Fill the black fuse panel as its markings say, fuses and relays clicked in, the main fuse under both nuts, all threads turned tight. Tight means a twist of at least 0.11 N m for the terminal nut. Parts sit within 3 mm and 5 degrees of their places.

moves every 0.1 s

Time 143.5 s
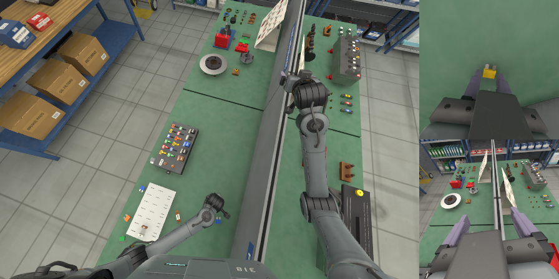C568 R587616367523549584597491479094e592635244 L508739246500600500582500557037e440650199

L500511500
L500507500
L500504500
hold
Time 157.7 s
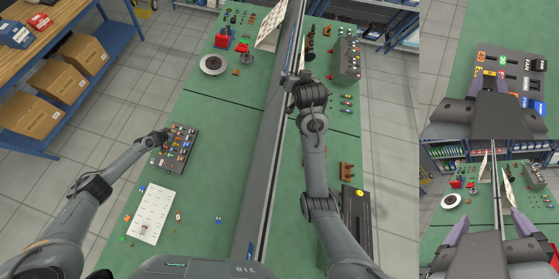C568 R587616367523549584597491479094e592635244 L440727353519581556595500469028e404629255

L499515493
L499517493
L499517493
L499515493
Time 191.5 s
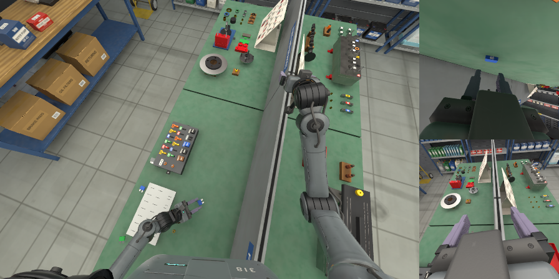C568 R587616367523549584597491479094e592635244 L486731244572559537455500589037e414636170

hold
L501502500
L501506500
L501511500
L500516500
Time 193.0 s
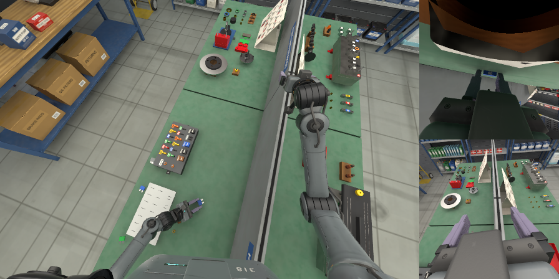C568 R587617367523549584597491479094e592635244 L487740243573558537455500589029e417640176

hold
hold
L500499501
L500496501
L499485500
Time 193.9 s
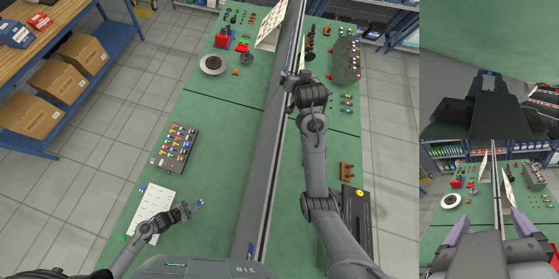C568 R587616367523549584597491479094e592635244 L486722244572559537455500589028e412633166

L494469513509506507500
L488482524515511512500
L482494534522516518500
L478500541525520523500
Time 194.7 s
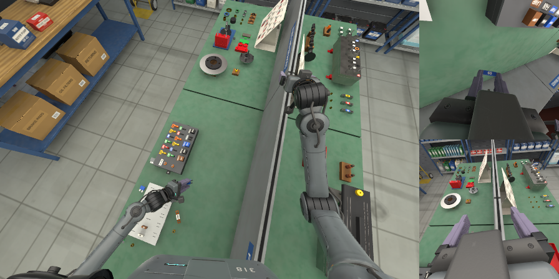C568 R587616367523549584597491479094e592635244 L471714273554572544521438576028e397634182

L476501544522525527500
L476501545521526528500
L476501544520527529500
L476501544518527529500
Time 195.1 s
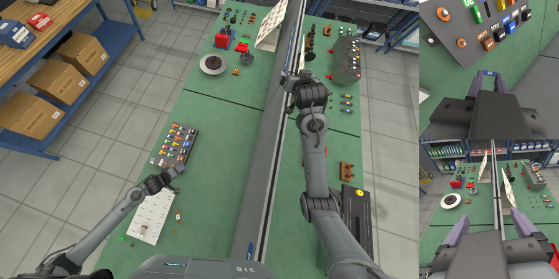C568 R588616367523549584597491479094e592635244 L460715292540577549571440536028e390634199

L476500544516527529500
L476500543515527530500
L476500543514527530500
L479503538511524526500
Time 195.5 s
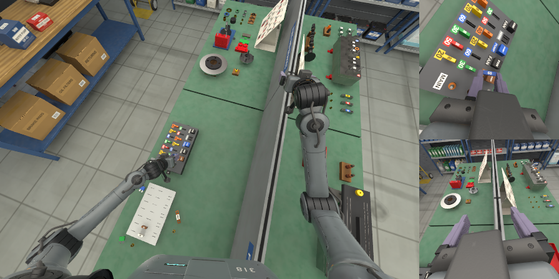C568 R587616367523549584597491479094e592635244 L449715311526580554597476490028e387633216

L484508530508519521500
L490514518505512514500
L496518508502506507500
L498515503e505502507
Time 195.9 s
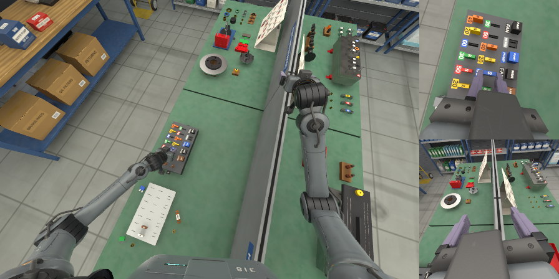C568 R587616367523549584597491479094e592635244 L444720321519581556595500469028e389633224

L500509500
L500504500500500500500
L501502499
hold
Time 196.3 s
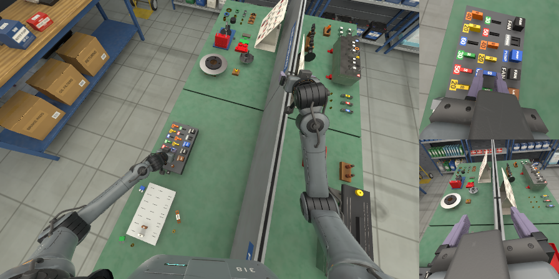C568 R588616367523549584597491479094e592635244 L444723321519581556595500469028e390634225

L500500500
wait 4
L500501500
L500503500
L500506499
L500509499
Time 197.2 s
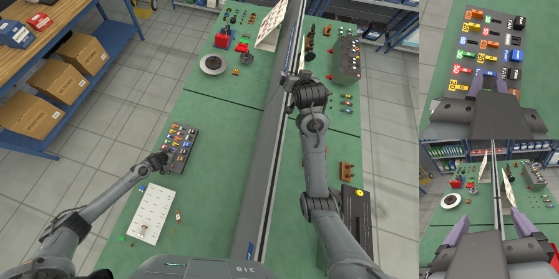C568 R587616367523549584597491479094e592635244 L444724321519581556595500469028e391634225

L500510499
L500510498
L499511497
L499511495
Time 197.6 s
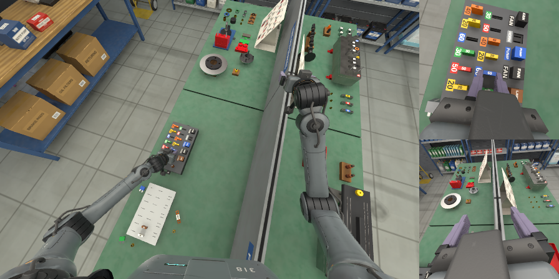C568 R587616367523549584597491479094e592635244 L444727320519580557595500469028e392635225

L499514494
L499516494
L499517494
hold
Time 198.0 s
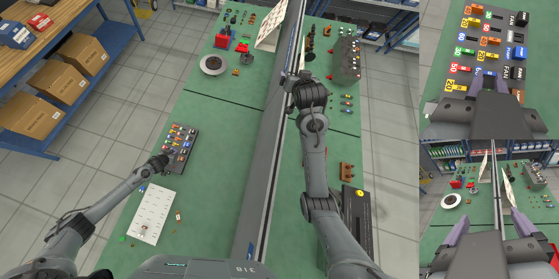C568 R587617367523549584597491479094e592635244 L444729320519579558595500469028e393636224

L499513493
L499510494
L500505497
L500501500
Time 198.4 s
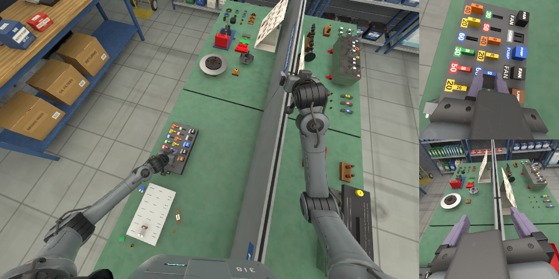C568 R587617367523549584597491479094e592635244 L444728320519580557595500469028e392636225

L500499500
hold
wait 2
L500499500500500500510
L500499500500500500509
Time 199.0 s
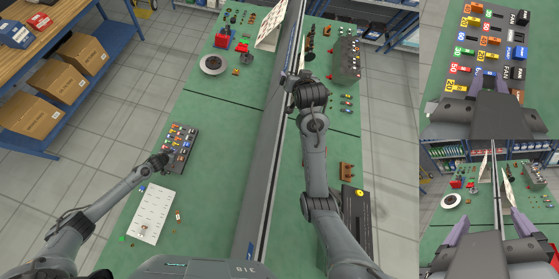C568 R587616367523549584597491479094e592635244 L444728321518581555595500469028e393636226

hold
hold
hold
hold
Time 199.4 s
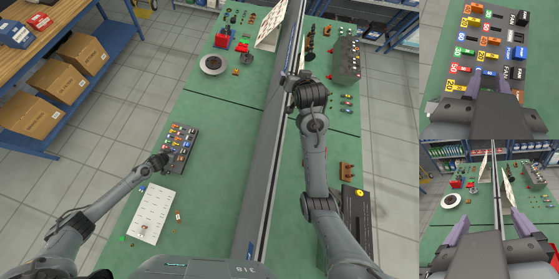C568 R587616367523549584597491479094e592635244 L444728321518581556595500469037e393635226

L500498500
L500492500
L500484500
L500477499
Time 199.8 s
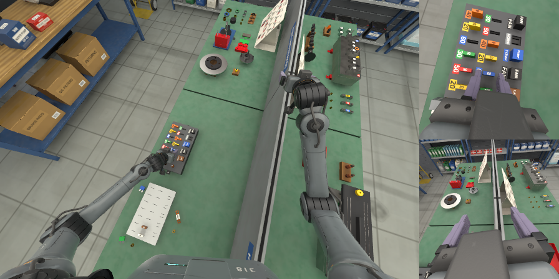C568 R587616367523549584597491479094e592635244 L444723320518581556595500469037e391634225

L497479494500503502500
L492489486500508506500
L486499473499515511500
L479504459499522516500
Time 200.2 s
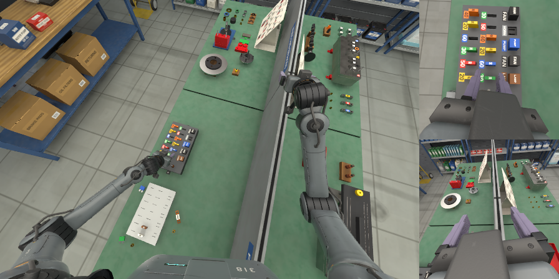C568 R588616367523549584597491479094e592635244 L441719314518583553590508457037e383629222

L473506450499527518500e468470492
L471507445498530519500
L471506445498532519500
L471507443497533518500
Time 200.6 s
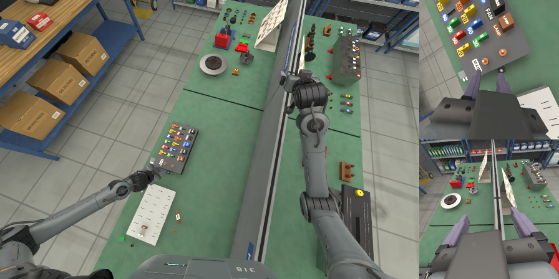C568 R587616367523549584597491479094e592635244 L427721287514590542551530419037e370615218

L470507444497533517500
L470506444497533516500
L471506444497534515500
L471506444496534515500
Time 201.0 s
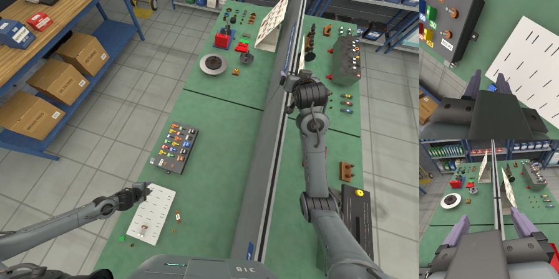C568 R587616367523549584597491479094e592635244 L414724263511594531497532405037e362602215

L471506444496534513500
L471506444495535512500
L471506443495536511500
L471506443495536510500
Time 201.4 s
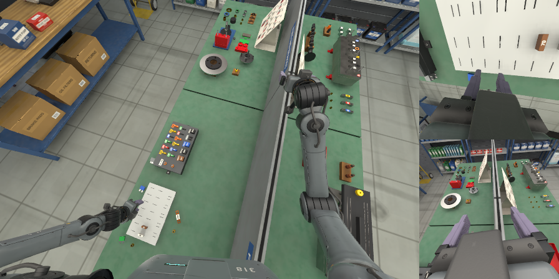C568 R587616367523549584597491479094e592635244 L402727237507598519444520420037e358593213

L470506444495536509500
L470506444494536508500
L471505444494536507500
L471505444494536506500
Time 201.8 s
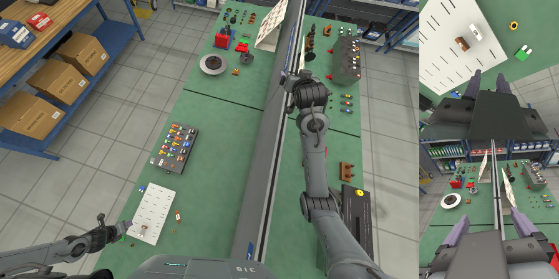C568 R587616367523549584597491479094e592635244 L389729213503600508408506460037e357589211

L474505450494532505500
L480507461495525503500
L487509474496517502500
L493512487498509501500
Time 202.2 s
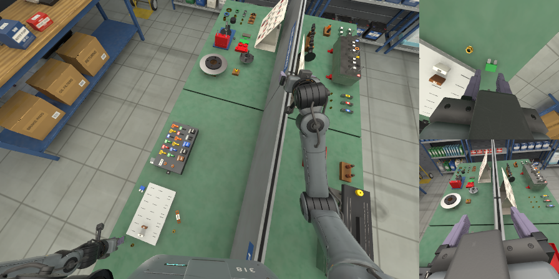C568 R587616367523549584597491479094e592635244 L381732197500600501400500493037e357590208

L498512495
L500508499
L500503500
L500501501
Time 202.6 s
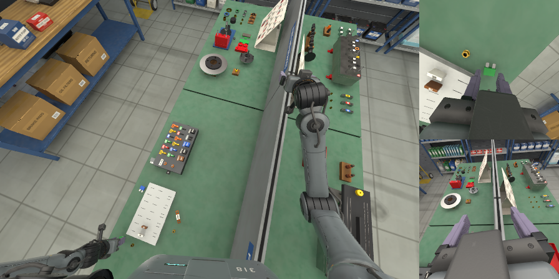C568 R587616367523549584597491479094e592635244 L381735197500600501400500494037e358593207

hold
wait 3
L500502500
L499504500
L499509500
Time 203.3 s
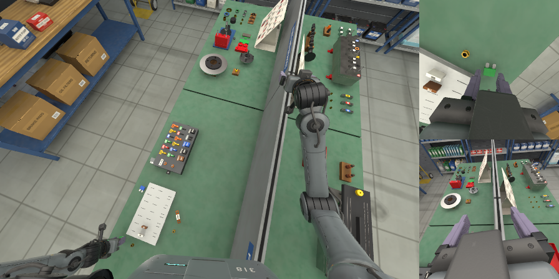C568 R587616367523549584597491479094e592635244 L380736197500600501400500494037e359594207

L499513500
L501513500
L501510500
L500506501
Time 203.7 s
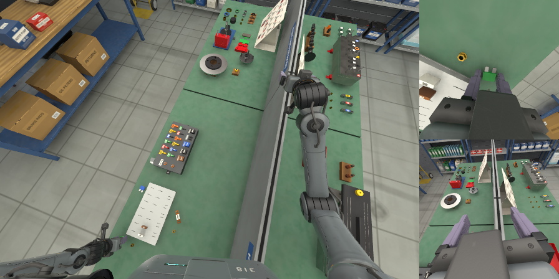C568 R587616367523549584597491479094e592635244 L380741197500600501400500494037e361599206

L499503501
L499501500
hold
hold
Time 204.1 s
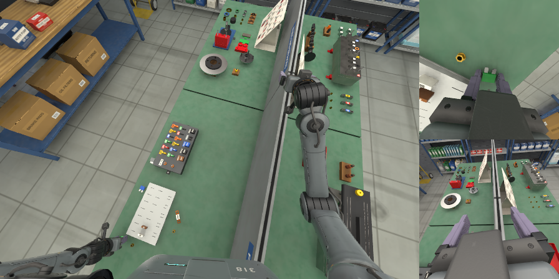C568 R587616367523549584597491479094e592635244 L380742197500600501400500494037e361599206

L500500500499500500463
hold
hold
hold
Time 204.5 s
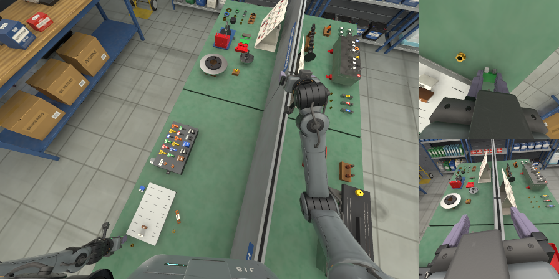C568 R587616367523549584597491479094e592635244 L380742197500600500400500494028e361599206

hold
hold
L500497500
L500492500
L500485500
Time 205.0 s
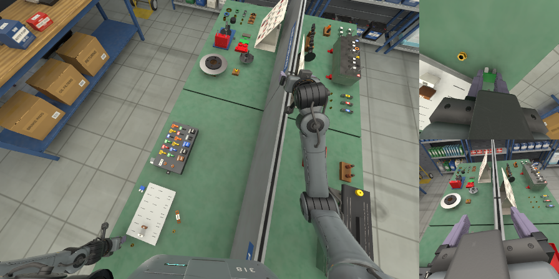C568 R587616367523549584597491479094e592635244 L380741197500600500400500494028e360598207

L500477500
L503478497500496500500
L507488492500490500500
L515497485500481500500
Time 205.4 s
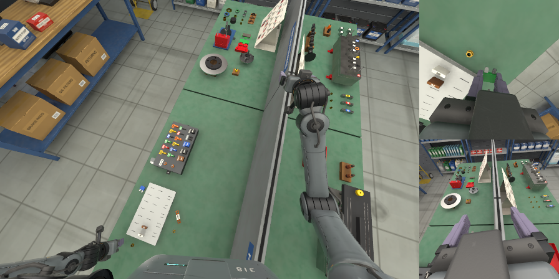C568 R587616367523549584597491479094e592635244 L382733195500600500402500483028e358591208

L523500477501470500500
L528502471501463500500
L531502468500459500500
L532502469500458500500
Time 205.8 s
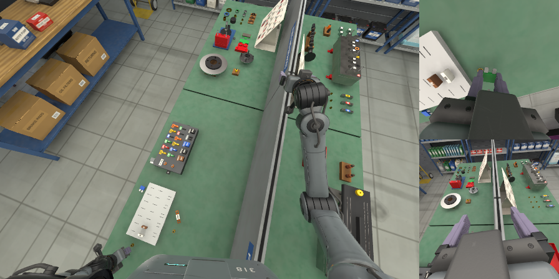C568 R587616367523549584597491479094e592635244 L395733182500600500427500432028e360596201

L531502470500459500500
L526505473500465500500e511517483
L519510480500474500500
L511515489500484500500
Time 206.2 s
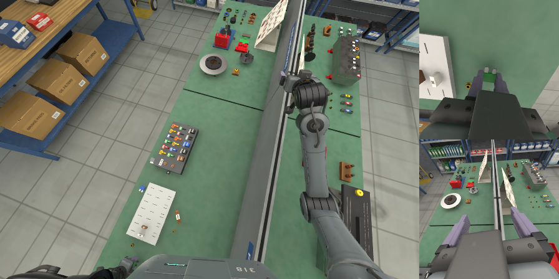C568 R587616367523549584597491479094e592635244 L405737172500600500466500406028e365604194

L505518495500493500500
L501516499
L500510501
L499504500
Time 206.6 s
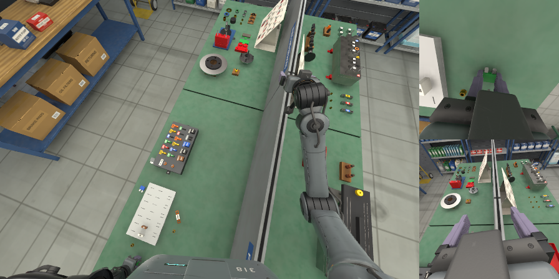C568 R587616367523549584597491479094e592635244 L406742171500600501469500405028e368609191

L500501500
hold
hold
L500500500500500500510
L500500500500500500509
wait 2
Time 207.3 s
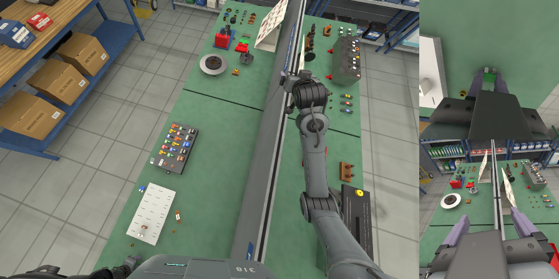C568 R587616367523549584597491479094e592635244 L406742171500600500469500405028e368609191

hold
hold
L500497500
L500492500
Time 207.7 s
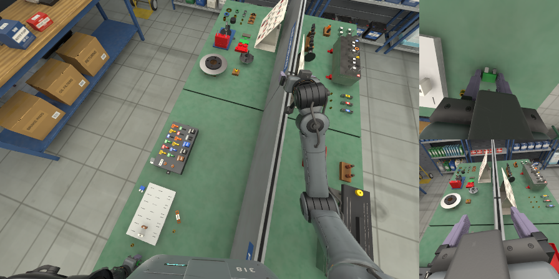C568 R588616367523549584597491479094e592635244 L406742171500600500469500405037e368609191

L499485500
L499477500
L500478500500496499500
L500487500499490497500
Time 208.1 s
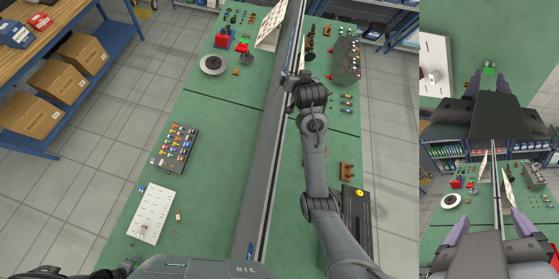C568 R587616367523549584597491479094e592635244 L406734171500600500471500404037e365603193

L500495500497481495500
L500498500495471492500
L500498500493464491500
L500498500491460491500
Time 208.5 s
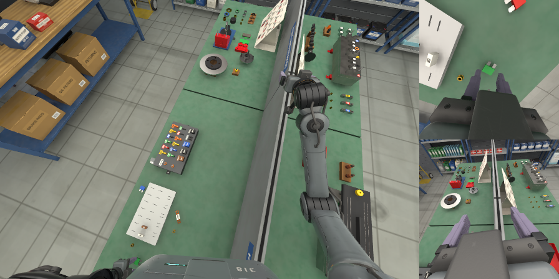C568 R587616367523549584597491479094e592635244 L406732171510599497504496400037e362599195

L500498500489459491500
L500498500487459491500
L500498500485459491500
L500498500484460492500
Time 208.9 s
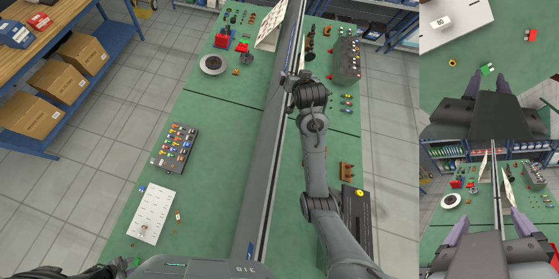C568 R587616367523549584597491479094e592635244 L406731171530595490564472428037e361596196

L500497500482461493500
L500497500479461494500
L499497500477462494500
L500497500476464495500
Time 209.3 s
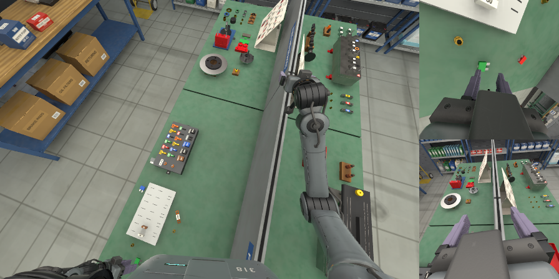C568 R587616367523549584597491479094e592635244 L406730171544588485586453479037e360595197

L500497500475465495500
L500497500473465496500
L499497500471467497500
L499497501470468497500
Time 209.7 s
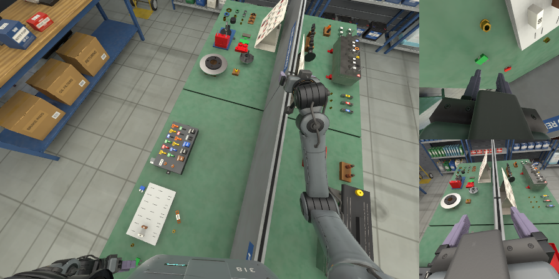C568 R587616367523549584597491479094e592635244 L406729171560578480577452543037e362598196

L500497501470470497500
L500496500468472498500
L499498500471476498500
L499501501477482499500
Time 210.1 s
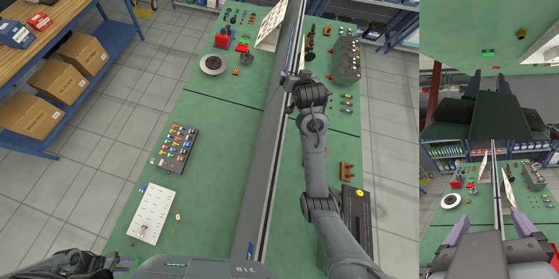C568 R587616367523549584597491479094e592635244 L405727171574563476541486590037e365604195

L500505500484488499500
L500510500492494499500
L500511500497499500500
L500508500
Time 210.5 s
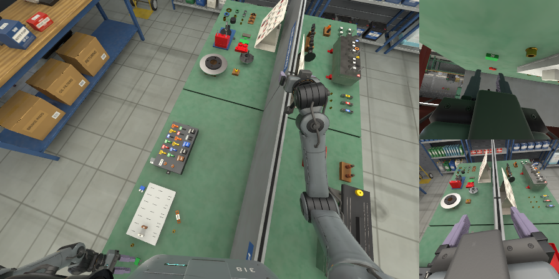C568 R588616367523549584597491479094e592635244 L405730172577559475531500595037e369612196

hold
L500501499
hold
hold
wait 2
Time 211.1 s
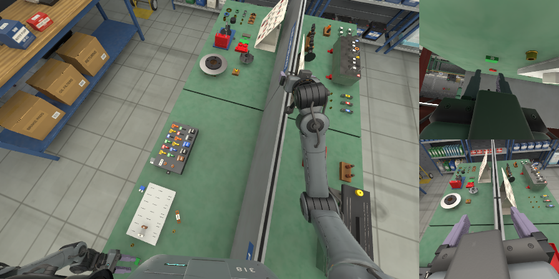C568 R587616367523549584597491479094e592635244 L405731171577559475531500595037e370613196

L500502500
L500505500
L501511500
L501516500
